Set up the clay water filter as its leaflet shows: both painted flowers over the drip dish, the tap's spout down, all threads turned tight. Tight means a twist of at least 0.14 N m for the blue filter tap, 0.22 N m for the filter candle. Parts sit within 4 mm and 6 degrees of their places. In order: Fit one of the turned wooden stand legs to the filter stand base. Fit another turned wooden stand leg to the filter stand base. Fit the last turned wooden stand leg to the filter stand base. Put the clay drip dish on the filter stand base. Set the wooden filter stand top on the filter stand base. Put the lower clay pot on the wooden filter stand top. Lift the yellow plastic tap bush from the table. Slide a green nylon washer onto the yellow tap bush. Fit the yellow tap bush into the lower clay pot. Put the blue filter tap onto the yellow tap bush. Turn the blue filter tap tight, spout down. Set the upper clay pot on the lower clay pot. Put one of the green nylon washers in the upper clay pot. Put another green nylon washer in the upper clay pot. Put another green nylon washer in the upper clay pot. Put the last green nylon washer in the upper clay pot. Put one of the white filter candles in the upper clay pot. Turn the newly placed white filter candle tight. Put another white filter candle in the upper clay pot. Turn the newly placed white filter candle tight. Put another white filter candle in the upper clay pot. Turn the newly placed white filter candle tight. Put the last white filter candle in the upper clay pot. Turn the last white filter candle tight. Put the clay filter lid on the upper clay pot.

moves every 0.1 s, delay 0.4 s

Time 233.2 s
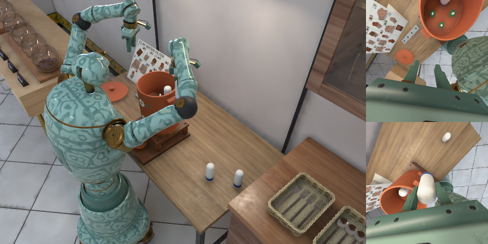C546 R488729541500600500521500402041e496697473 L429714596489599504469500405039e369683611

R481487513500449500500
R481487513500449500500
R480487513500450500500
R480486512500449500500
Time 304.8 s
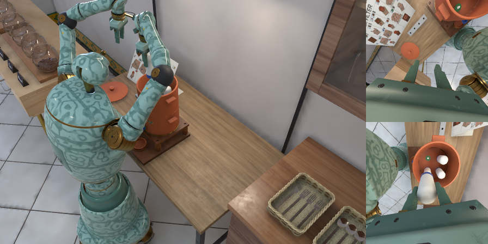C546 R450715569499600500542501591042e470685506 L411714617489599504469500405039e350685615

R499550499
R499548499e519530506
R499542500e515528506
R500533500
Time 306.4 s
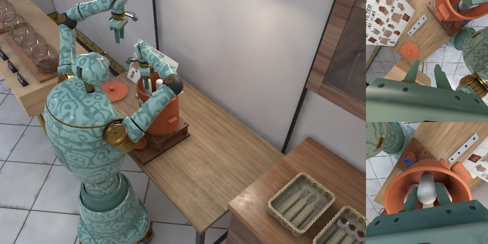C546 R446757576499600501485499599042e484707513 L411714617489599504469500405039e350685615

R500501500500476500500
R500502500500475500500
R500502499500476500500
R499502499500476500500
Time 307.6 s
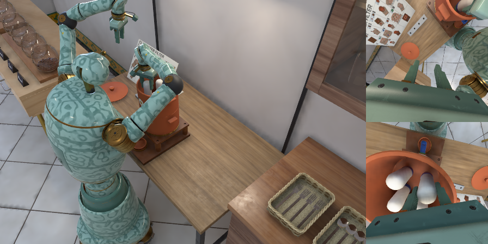C546 R446762576499600501408499540042e485708513 L411714617489599504469500405039e350685615

hold
hold
R499501499500523500500
R499502499500547500500e502508503
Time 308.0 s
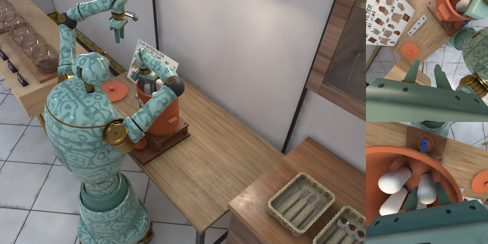C546 R446766576499600501408499538042e486710514 L411714617489599504469500405039e350685615

R499502499500558500500
R499501500500559500500
R499501500499559500500
R499501500500558500500
R499501500500559500500
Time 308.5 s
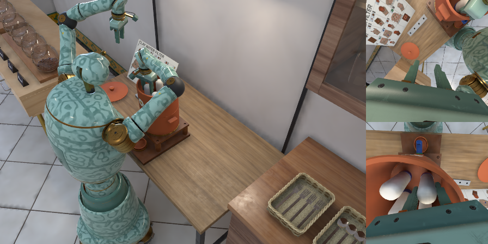C546 R446766576500600501432499573042e486712514 L411714617489599504469500405039e350685615

R499501500500559500500e503510501
R499501500500559500500
R499501500500559501500
R499501500500559501500
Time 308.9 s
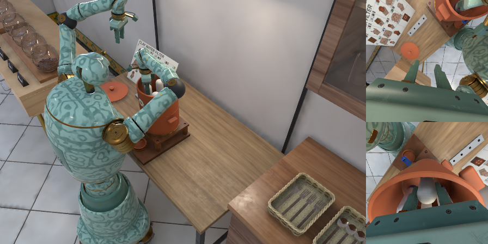C546 R446766576500600501510499600042e487714515 L411714617489599504469500405039e350685615

R499501500500558500500
R499501500500558500500e503514502
R499501500500559500500
R499501500500559500500
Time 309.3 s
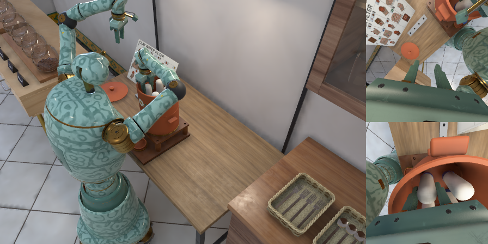C546 R446766576500600501581500558042e487717516 L411714617489599504469500405039e350685615

R499501500501559500500
R499501500501559500500
R498501500501559500500
R498501500501559500500
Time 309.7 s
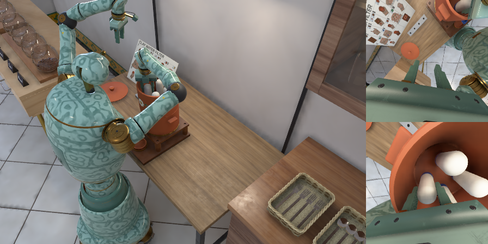C546 R447767576500600500598500478042e488722517 L411714617489599504469500405039e350685615

R498501500501558500500e501517503
R498501500501558500500
R498501500501559500500
R498501500501559501500
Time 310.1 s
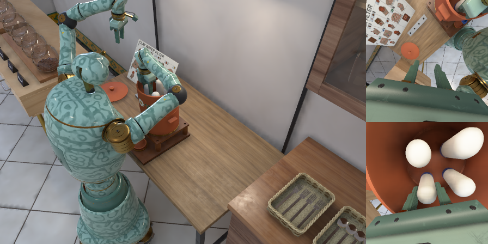C546 R447767576500600500547500412042e488726518 L411714617489599504469500405039e350685615

R498501500501559501500
R498501501501559500500
R498501501501559500500
R498500501501559500500
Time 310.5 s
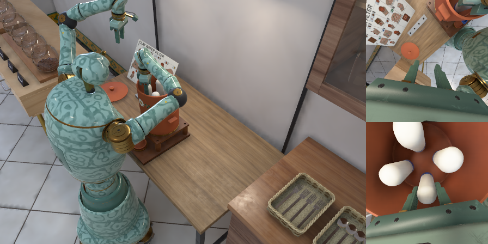C546 R447767576500600500465500406042e488732519 L412714617489599504469500405039e350685615

R498500501501555500500
R498500501501536500500
R498500501501514500500
hold
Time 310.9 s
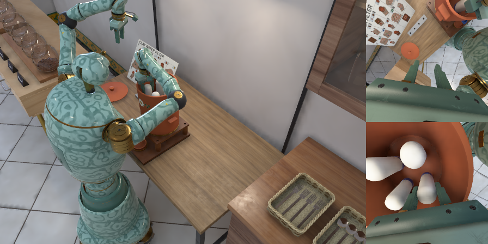C546 R447767576500600500407500464042e487737521 L412714617489599504469500405039e350685615

hold
R499501500501500500510
R499501500501500500509
hold
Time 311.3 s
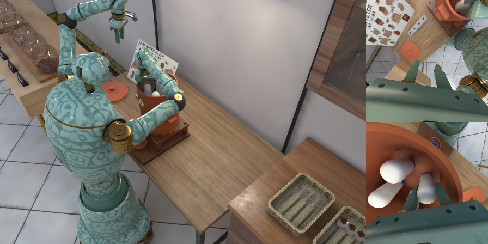C546 R447767576500600500400500505042e487739521 L412714617489599504469500405039e350685615

R499499500
R500499500501488500500
R500499500500466500500
R500499499500450500500
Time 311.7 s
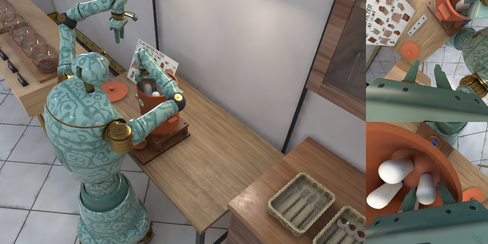C546 R446767576499600500400499505051e487739521 L411714618489599504469500405039e349685615

R500499499500445500500
R499500499500445500500
R499500499500444500500
R500499500500444500500
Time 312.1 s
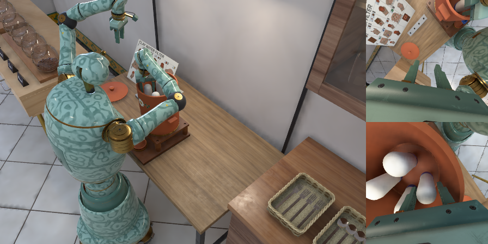C546 R446767576499600501407500463051e488736520 L411714617489599504469500405039e350685615

R500499500500445500500
R500499499500445500500
R500499499500444500500
R500499500500444500500e499491499
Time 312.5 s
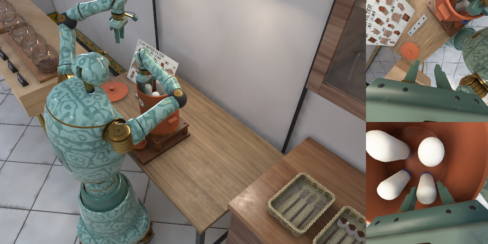C546 R446767576499600501464500407051e488730519 L411714617489599504469500405039e350685615

R500499500500444500500
R500500499500444500500
R500499499501445500500
R500500499500445500500
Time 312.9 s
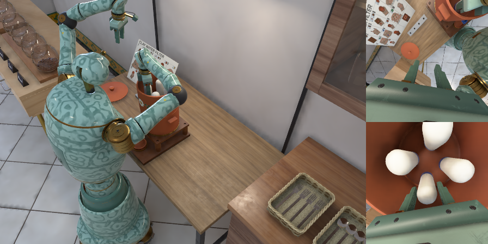C546 R446767576500600500543500410051e488725517 L411714617489599504469500405039e350685615

R500499500500444500500
R500499500500444500500
R500499500500444500500
R500499499500444500500e500496498
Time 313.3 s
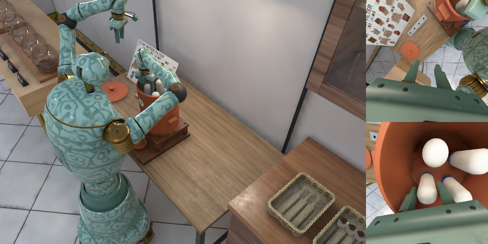C546 R446767576500600500595500470051e488720516 L411714617489599504469500405039e350685615

R499500499500444501500
R500500500500444501500
R500499500500444500500
R500499499500444500500
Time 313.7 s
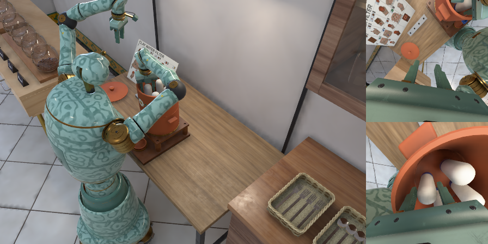C546 R446767576500600501587500549051e487716515 L411714617489599504469500405039e350685615

R499499499500444500500
R500499500500456500500
R500500500500478500500
hold
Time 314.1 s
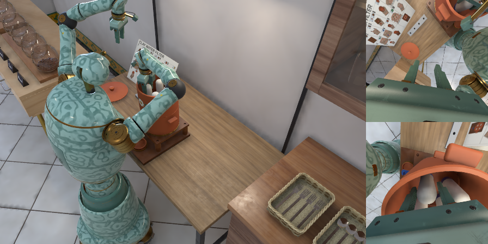C546 R446767576500600501523500597051e487714515 L411714617489599504469500405039e350685615

hold
hold
R500499499500500500487
hold
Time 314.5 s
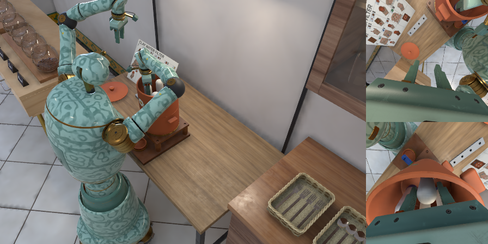C546 R446767576500600500483499599051e486712514 L411714617489599504469500405039e350685615

hold
hold
hold
R499499499500500500494
R499499499500513500500
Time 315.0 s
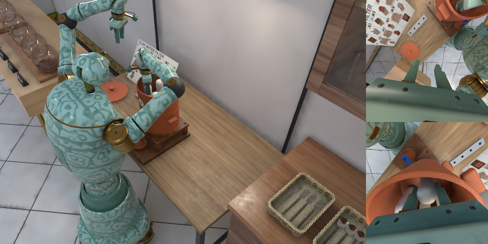C546 R446767576500600500483500599041e486712514 L411714617489599504469500405039e350685615

R499499499500534500500
R499500499500550500500
R499500500500555500500e503508502
R499500500500556500500
R499500500500556500500
R499500500500555500500
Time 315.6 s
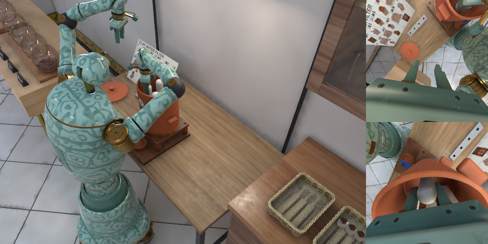C546 R446767576500600500525500597041e487713515 L411714617489599504469500405039e350685615

R499500500500555500500e502510502
R499500500500556500500
R499500500500556500500
R499500500500556500500
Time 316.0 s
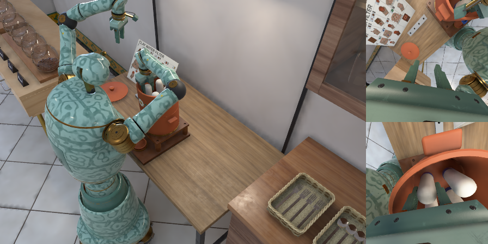C546 R446767576500600500588500548041e487716515 L411714617489599504469500405039e350685615

R500500500500556500500
R500500500500556500500e501513504
R499500500500556500500
R499499500500556500500
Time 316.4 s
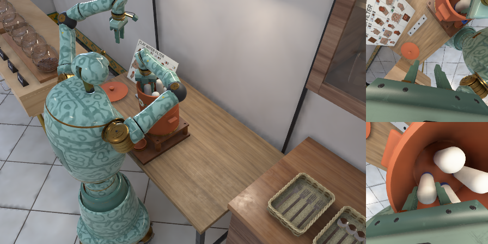C546 R446767576499600501595501468041e488720516 L411714617489599504469500405039e350685615

R499499500500555500500
R499499500500556500500
R499499500500556500500
R499499500500555500500e500515503
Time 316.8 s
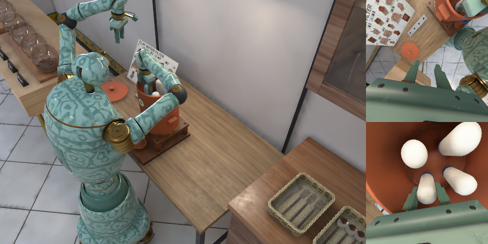C546 R446767576500600501541501409041e489725517 L411714617489599504469500405039e350685615

R499499500500556500500
R499499500501556500500
R499499500501556500500
R499499500501556500500
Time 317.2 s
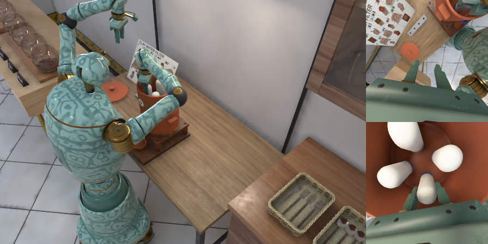C546 R446767576500600500462500408041e488730519 L411714617489599504469500405039e350685615

R499499500501556500500
R499499500501544500500
R499499500501521500500
hold
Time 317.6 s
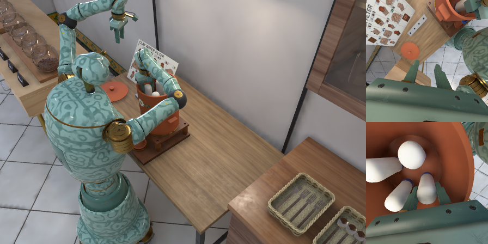C546 R447767576500600500406500465041e488735520 L411714617489599504469500405039e350685615

hold
R499499500501500500510
R499499500501500500509
hold
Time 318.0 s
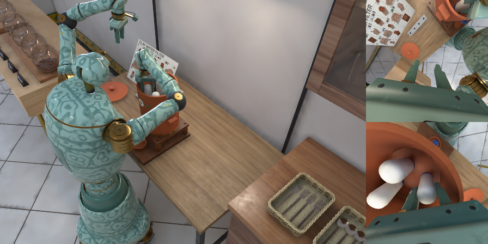C546 R447767576500600500400500505041e487737521 L411714617489599504469500405039e350685615

hold
R500500499500496500500
R500500499500475500500
R500500499500453500500
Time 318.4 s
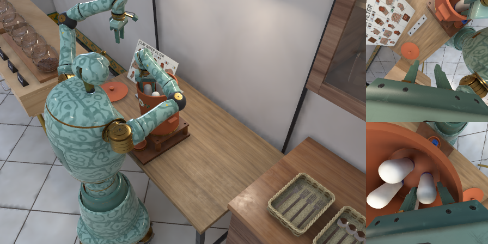C546 R446767576500600501400500505050e487738521 L411714617489599504469500405039e350685615

R500499500500443500500e502489497
R500499500500440500500
R500499499500440500500
R500500499500441500500
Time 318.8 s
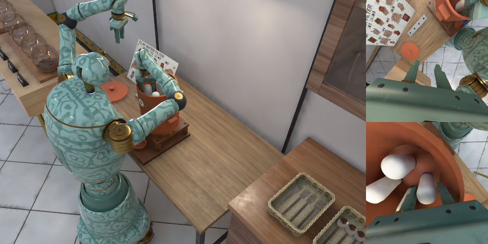C546 R446767576500600501404500470050e488735520 L411714617489599504469500405039e350685615

R499500499500440500500
R499499500500441500500
R500499500500441500500e500489497
R500499500500440500500
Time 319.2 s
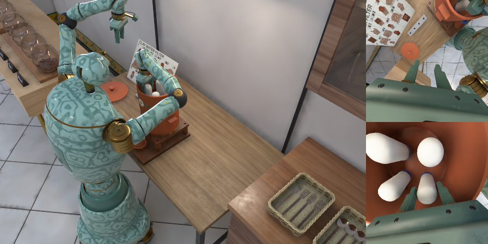C546 R447768576499600500462500408050e489730518 L411714617489599504469500405039e350685615

R500499499500440500500
R500499499500440500500
R500500499500440500500
R500499500501440500500e500493497
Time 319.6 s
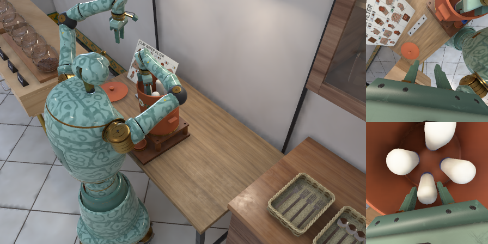C546 R446768576500600500546500411050e488724517 L411714617489599504469500405039e350685615

R500499500501440500500
R500499499500440500500
R500500499500440500500
R500500500500440500500
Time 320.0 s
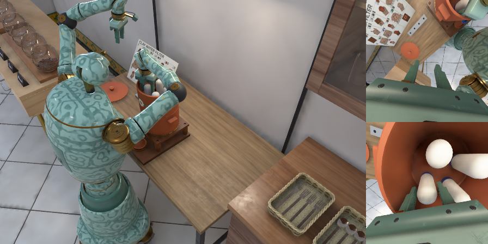C546 R446767576500600501598500479050e488719516 L411714617489599504469500405039e350685615

R500499500500440500500
R499499499500441500500
R499499500500441500500e499495498
R500500500500444500500
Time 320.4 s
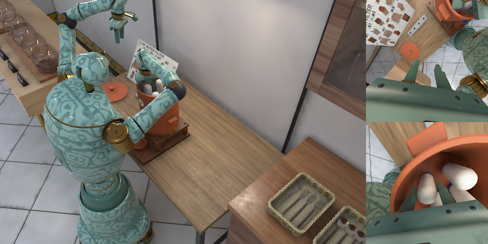C546 R447768576500600501578499563050e487715515 L411714617489599504469500405039e350685615

R500499500499465500500
R500499499500486500500
hold
hold
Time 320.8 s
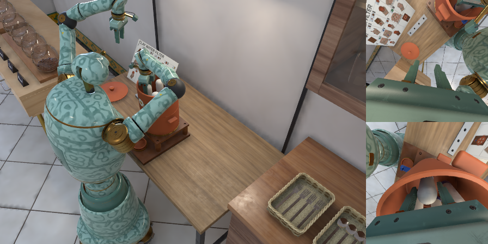C546 R446768576500600501504499600050e487713514 L411714617489599504469500405039e350685615

R500499500500501500488
hold
hold
R499499499500500500494
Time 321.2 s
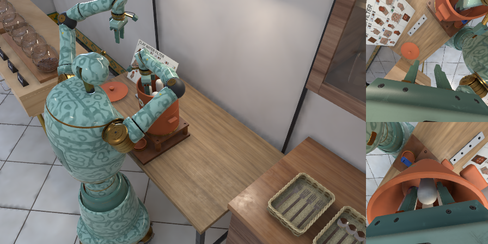C546 R446767576500600501492499600050e487712514 L411714617489599504469500405039e350685615

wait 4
R499499499500504500500
R499499499500524500500
R499499499500547500500
R499500500500558500500e502510501
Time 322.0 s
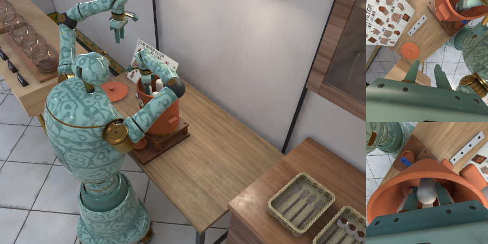C546 R447767576500600501492499600041e486712514 L411714617489599504469500405039e350685615

R499500500500561500500
R499500500500561500500
R499500500500561500500
R499500500500560500500
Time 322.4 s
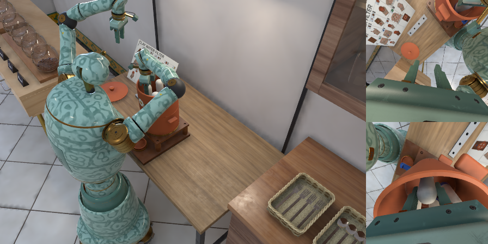C546 R447767576500600501537499593041e487714515 L411714617489599504469500405039e350685615

R500500500500559500500
R500500500500560500500e503511501
R500500500500560500500
R500499500501561500500
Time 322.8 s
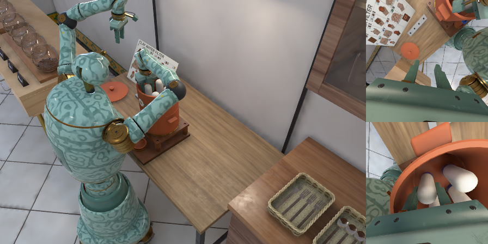C546 R446768576500600501595500530041e488717516 L411714617489599504469500405039e350685615

R500499500501560500500
R500500500501560500500e501515504
R500500500501560500500
R500499500501560500500
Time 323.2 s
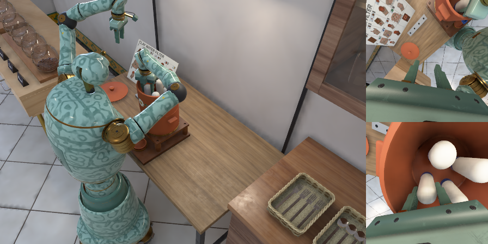C546 R446768576500600500584500446041e488722516 L411714617489599504469500405039e350685615

R500499500501560500500
R500499500501560500500
R500499500501560500500
R499499500501560500500
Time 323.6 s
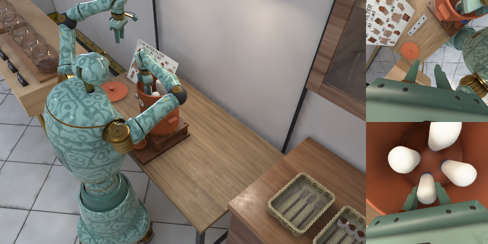C546 R446768576500600500512500401041e489727518 L411714617489599504469500405039e350685615

R499499500501560500500e499518503
R499499500502560500500
R499499500502556500500
R499499500501535500500
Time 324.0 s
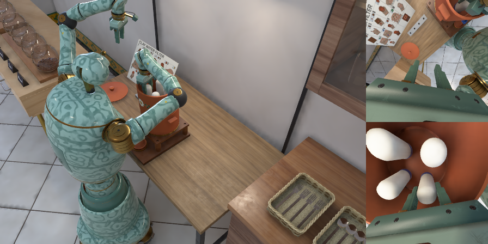C546 R447768576500600500430500428041e488732519 L411714617489599504469500405039e350685615

R499499500501513500500
hold
hold
R499499500501500500510
